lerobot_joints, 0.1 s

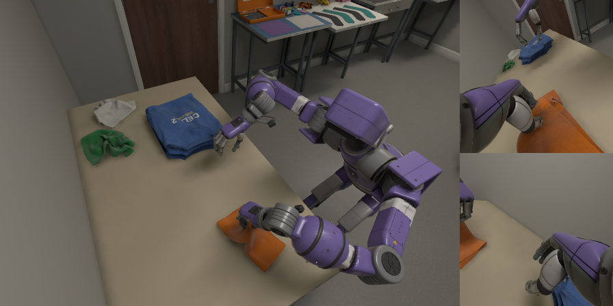R joints 153 73 -87 129 -112 76 -122, 527 -243 968, 26 1 -97, 97 0 26, 46, tips 15 17 124, 21 77 126, 4 78 126, -13 78 122. L joints 124 32 -66 85 101 -77 -26, 582 32 892, 0 -2 -100, -21 98 -2, 7, tips 16 -39 123, 21 -60 125, 4 -61 125, -13 -56 122. Torso joints 225. Base. Camera 868 369 1697, -34 -59 -73, -88 48 2
{"right_j1.pos": 152.5, "right_j2.pos": 73.0, "right_j3.pos": -87.3, "right_j4.pos": 129.0, "right_j5.pos": -111.6, "right_j6.pos": 76.3, "right_j7.pos": -121.6, "right_grip.pos": 48, "right_thumb_x.pos": 14.6, "right_thumb_y.pos": 16.6, "right_thumb_z.pos": 124.2, "right_index_x.pos": 21.5, "right_index_y.pos": 77.4, "right_index_z.pos": 125.6, "right_middle_x.pos": 3.5, "right_middle_y.pos": 77.6, "right_middle_z.pos": 125.5, "right_ring_x.pos": -12.9, "right_ring_y.pos": 77.6, "right_ring_z.pos": 121.9, "left_j1.pos": 124.2, "left_j2.pos": 31.6, "left_j3.pos": -66.2, "left_j4.pos": 84.7, "left_j5.pos": 100.7, "left_j6.pos": -76.8, "left_j7.pos": -25.7, "left_grip.pos": 8, "left_thumb_x.pos": 15.8, "left_thumb_y.pos": -38.6, "left_thumb_z.pos": 122.7, "left_index_x.pos": 20.7, "left_index_y.pos": -60.4, "left_index_z.pos": 125.2, "left_middle_x.pos": 3.9, "left_middle_y.pos": -61.5, "left_middle_z.pos": 124.9, "left_ring_x.pos": -12.9, "left_ring_y.pos": -56.0, "left_ring_z.pos": 122.3, "t1.pos": 224.7, "forward.pos": 0.0, "left.pos": 0.0, "turn_left.pos": 0.0}

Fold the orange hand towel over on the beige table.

{"right_j1.pos": 152.6, "right_j2.pos": 73.0, "right_j3.pos": -87.2, "right_j4.pos": 128.9, "right_j5.pos": -111.5, "right_j6.pos": 76.3, "right_j7.pos": -121.6, "right_grip.pos": 48, "right_thumb_x.pos": 14.6, "right_thumb_y.pos": 16.3, "right_thumb_z.pos": 124.2, "right_index_x.pos": 21.4, "right_index_y.pos": 77.6, "right_index_z.pos": 125.6, "right_middle_x.pos": 3.6, "right_middle_y.pos": 77.7, "right_middle_z.pos": 125.5, "right_ring_x.pos": -12.8, "right_ring_y.pos": 77.7, "right_ring_z.pos": 121.9, "left_j1.pos": 128.5, "left_j2.pos": 30.8, "left_j3.pos": -66.5, "left_j4.pos": 83.0, "left_j5.pos": 102.5, "left_j6.pos": -78.9, "left_j7.pos": -24.1, "left_grip.pos": 0, "left_thumb_x.pos": 17.0, "left_thumb_y.pos": -54.4, "left_thumb_z.pos": 116.5, "left_index_x.pos": 20.5, "left_index_y.pos": -48.7, "left_index_z.pos": 120.9, "left_middle_x.pos": 4.1, "left_middle_y.pos": -56.3, "left_middle_z.pos": 122.8, "left_ring_x.pos": -12.9, "left_ring_y.pos": -55.3, "left_ring_z.pos": 122.0, "t1.pos": 224.4, "forward.pos": 0.1, "left.pos": 0.0, "turn_left.pos": 0.0}
